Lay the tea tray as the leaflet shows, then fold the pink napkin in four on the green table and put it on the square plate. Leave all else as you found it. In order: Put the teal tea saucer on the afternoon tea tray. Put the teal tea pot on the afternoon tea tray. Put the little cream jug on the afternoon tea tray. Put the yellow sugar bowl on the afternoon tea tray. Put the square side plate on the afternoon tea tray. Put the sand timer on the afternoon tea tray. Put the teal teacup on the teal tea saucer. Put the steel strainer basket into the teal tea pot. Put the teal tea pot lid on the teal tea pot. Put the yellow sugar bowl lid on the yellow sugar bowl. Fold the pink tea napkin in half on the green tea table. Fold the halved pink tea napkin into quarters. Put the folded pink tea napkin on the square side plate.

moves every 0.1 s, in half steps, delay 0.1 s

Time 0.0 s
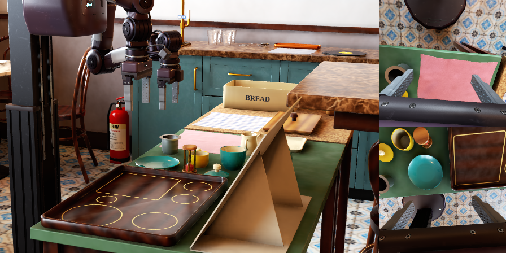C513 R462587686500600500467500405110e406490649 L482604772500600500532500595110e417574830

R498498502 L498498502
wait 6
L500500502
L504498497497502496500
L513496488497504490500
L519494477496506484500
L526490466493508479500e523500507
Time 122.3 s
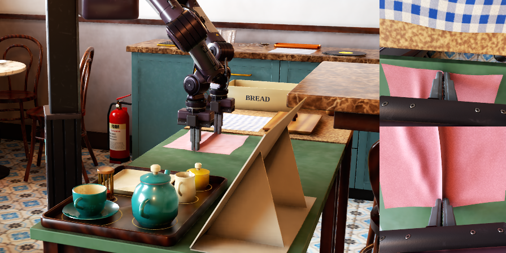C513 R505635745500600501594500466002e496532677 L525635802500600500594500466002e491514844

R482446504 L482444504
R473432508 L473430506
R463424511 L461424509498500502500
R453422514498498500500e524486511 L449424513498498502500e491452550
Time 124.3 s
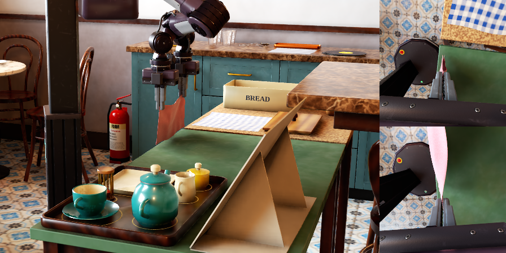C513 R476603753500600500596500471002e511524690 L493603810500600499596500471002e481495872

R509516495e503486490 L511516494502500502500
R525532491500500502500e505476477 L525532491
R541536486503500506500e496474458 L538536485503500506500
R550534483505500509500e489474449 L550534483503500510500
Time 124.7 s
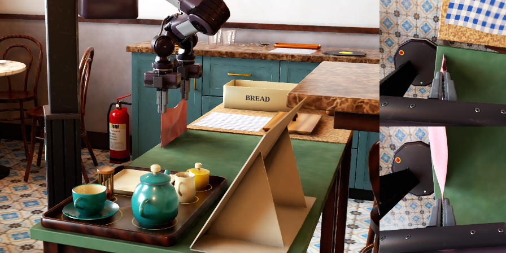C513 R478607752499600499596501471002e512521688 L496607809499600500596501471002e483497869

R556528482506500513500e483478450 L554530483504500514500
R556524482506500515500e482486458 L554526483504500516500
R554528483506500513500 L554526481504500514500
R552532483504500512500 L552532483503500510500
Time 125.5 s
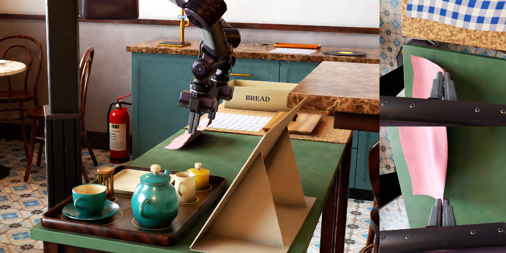C513 R503622744483598505594518471002e508517677 L520622801482598505594519471002e494508841

R535538489 L535538489
R527532492 L527530492
R520524495 L522524495
R512516496500502500515 L514516498500500500515
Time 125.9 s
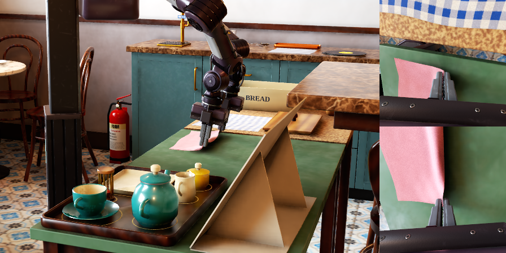C513 R512631741483598505594517471002e508520679 L529631798482598505594518471002e493516827

R506506497 L504504499
R500498500 L498496500
R498494502
R498496502
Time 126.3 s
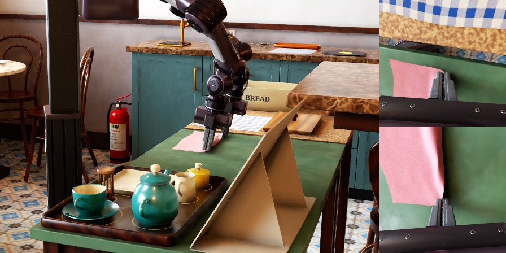C513 R514633740483598505594518471002e508520680 L531633798482598505594519471002e491518821

hold
hold
hold
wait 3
L494496503
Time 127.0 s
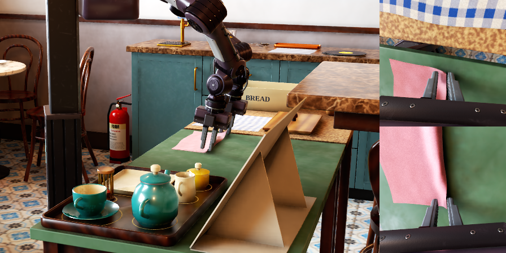C513 R514633741483598505594518471017e508520680 L531633798482598505594519471017e492518821

hold
hold
hold
R502480500 L498478500
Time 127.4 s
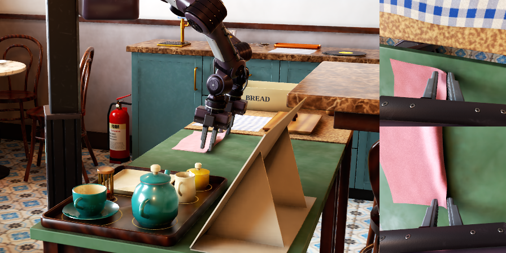C513 R514633741483598505594518471017e508520680 L531633798482598505594519471017e492518822

R504462501500496500523 L498460498500498498523
R505460509500480498500e515480508 L485462494500484498500
R507470521499464496500e524484525 L470472486500468498500e496496547
R506482531499452494500e525492539 L457482482499456496500
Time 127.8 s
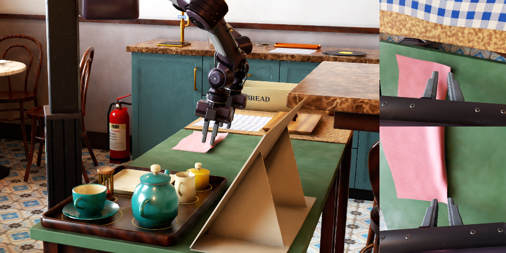C513 R515627741483599504596517477018e509517679 L530627797483598504595518476017e493514828

R505492534499446494500e526498547 L449492479499448494500
R505496536499446494500 L446498477499446494500
R505498534501446494500 L450500476501444494500
R504500530501446494500 L453500478501444494500
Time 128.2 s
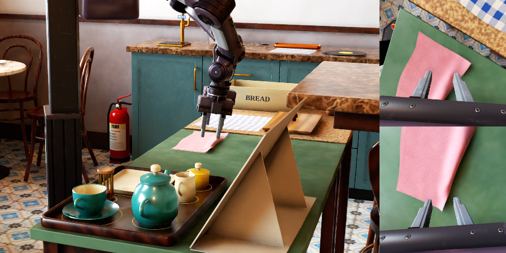C513 R517625748487599498598513516040e515516688 L520625792487599498598513513040e490517842

R506500529501448494500 L455502480501444494500
R504502532503446494500 L455504482503444494500
R505502534503446494500 L455504482503444496500e481522511
R505504534503446494500 L453504480503444496500
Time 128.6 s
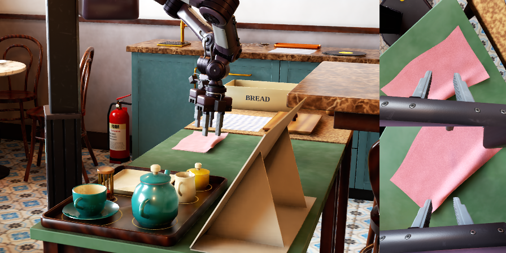C513 R518625755493600496583508555040e518516696 L511626787493600496584508554040e485523848

R505504536505446495500 L451504480505444495500
R505504538506446497500 L449504479506444497500
R505504540506446497500e512490541 L446504477506446497500
R505506536506454497500 L449504479504456497500
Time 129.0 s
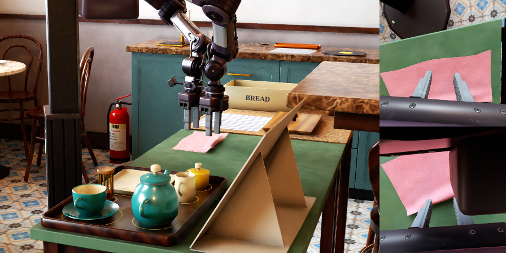C513 R520626763498600497554503584040e520515704 L500627783498600498553503585040e480529849

R504504532504466497500 L457502484504466497500
R500502518502482498500 L475502491502480498500
L489500495500494500500
hold
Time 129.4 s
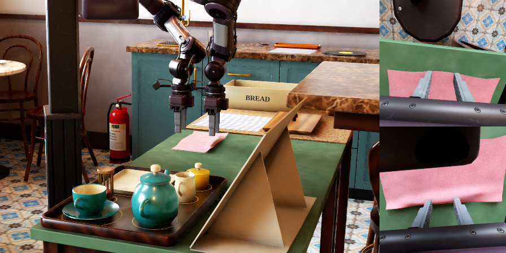C513 R521628770500600500529500596040e521513710 L492627779500600500529500596040e476534848

hold
R498498500
hold
R498498500 L502500500
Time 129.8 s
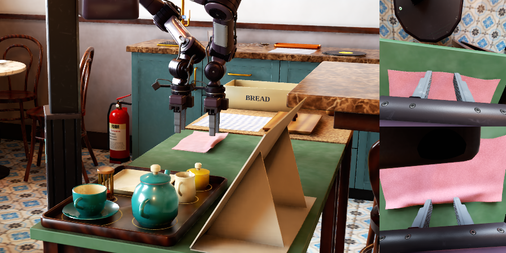C513 R521628770500600500529500596040e521513710 L492628779500600500529500596040e476534848

hold
hold
hold
R506510499500502500500 L501510504500502500500
